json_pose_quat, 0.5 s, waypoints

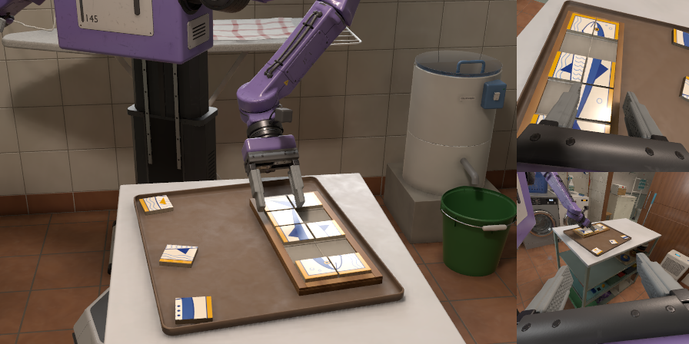R 321 -207 305, 22 95 -23, 93 -13 34, 94. L 396 504 57, 60 46 -65, 61 -80 0, 63. Camera 1464 895 643, -84 -34 -42, -38 93 1
{"right": {"position": [0.321, -0.207, 0.305], "rotation": [0.295, -0.515, -0.590, -0.548], "gripper": 0.094}, "left": {"position": [0.396, 0.504, 0.057], "rotation": [0.132, -0.862, -0.291, -0.395], "gripper": 0.063}}

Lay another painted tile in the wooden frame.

{"right": {"rotation": [0.295, -0.516, -0.589, -0.548]}, "left": {"position": [0.439, 0.341, 0.066], "rotation": [0.139, -0.858, -0.320, -0.377], "gripper": 0.013}}
